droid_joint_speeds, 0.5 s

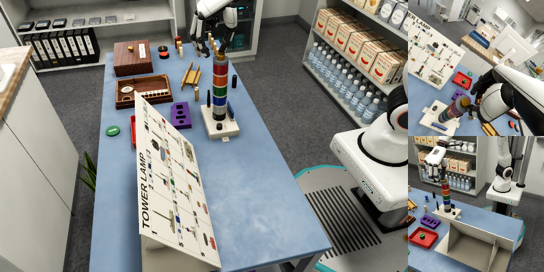R joints 39 7 86 7 66 -60, 589 -302 294, 3 0 -100, 100 -9 3, 28, tips 21 42 176, 33 91 178, 9 90 177, -14 57 94, -30 56 84. Torso joints 355. Base. Camera 806 458 710, -16 -68 -71, -97 25 -2

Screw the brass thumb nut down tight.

[-0.02, -0.14, 0.17, 0.01, -0.04, 0.03, 0.79, 0.003, 0.000, 0.001, 0.001, 0.003, 0.000, 0.000, 0.002, 0.000, 0.000, 0.000, 0.000, 0.000, 0.000, 0.000, 0.000, 0.000, 0.000, 0.000]
